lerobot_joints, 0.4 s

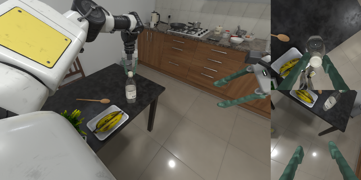R joints 148 12 -122 88 -30 32 -126, 618 36 441, 8 51 -86, 75 53 39, 70. L joints 131 33 -141 45 -69 39 -35, 672 562 285, 0 0 -100, 67 -74 0, 34. Torso joints 494. Head 42 41. Camera 164 56 740, 56 51 -66, 67 -74 0
{"right_j1.pos": 147.8, "right_j2.pos": 12.2, "right_j3.pos": -121.8, "right_j4.pos": 87.7, "right_j5.pos": -30.3, "right_j6.pos": 32.4, "right_j7.pos": -125.7, "right_grip.pos": 56, "left_j1.pos": 131.4, "left_j2.pos": 33.3, "left_j3.pos": -141.2, "left_j4.pos": 45.2, "left_j5.pos": -69.1, "left_j6.pos": 39.0, "left_j7.pos": -35.2, "left_grip.pos": 28, "t1.pos": 494.4, "pan.pos": 42.0, "tilt.pos": 40.9}

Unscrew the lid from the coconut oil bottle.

{"right_j1.pos": 147.3, "right_j2.pos": 12.0, "right_j3.pos": -122.0, "right_j4.pos": 87.3, "right_j5.pos": -30.2, "right_j6.pos": 32.4, "right_j7.pos": -125.9, "right_grip.pos": 56, "left_j1.pos": 129.7, "left_j2.pos": 32.7, "left_j3.pos": -141.6, "left_j4.pos": 43.9, "left_j5.pos": -68.0, "left_j6.pos": 39.8, "left_j7.pos": -36.2, "left_grip.pos": 21, "t1.pos": 496.0, "pan.pos": 42.1, "tilt.pos": 41.0}
